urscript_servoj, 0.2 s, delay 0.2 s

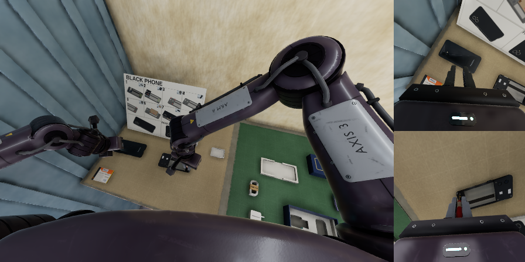R joints 105 -10 -127 97 -49 10 -142, 362 71 907, -1 0 -100, 37 93 -1, 10. L joints 98 97 -117 130 -55 -31 -51, 402 382 971, 44 12 -89, 26 -97 0, 17. Torso joints 808. Base. Head 5 54. Camera 128 10 1510, 58 5 -81, 9 -100 0
servoj([1.8275, -0.1801, -2.2208, 1.6889, -0.8535, 0.1794, -2.4844]) # right
rq_move(231) # right
servoj([1.7190, 1.6856, -2.0396, 2.2663, -0.9605, -0.5438, -0.8943]) # left
rq_move(215) # left
set_torso([0.808])
set_base([0.000, 0.000, 0.0000])
set_head([0.0886, 0.9422])

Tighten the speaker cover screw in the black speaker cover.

servoj([1.7627, -0.1599, -2.1876, 1.6643, -0.9124, 0.1319, -2.2242]) # right
rq_move(255) # right
servoj([1.7189, 1.6811, -2.0400, 2.2613, -0.9600, -0.5414, -0.8936]) # left
set_base([0.000, 0.000, -0.0002])
set_head([0.0911, 0.9425])
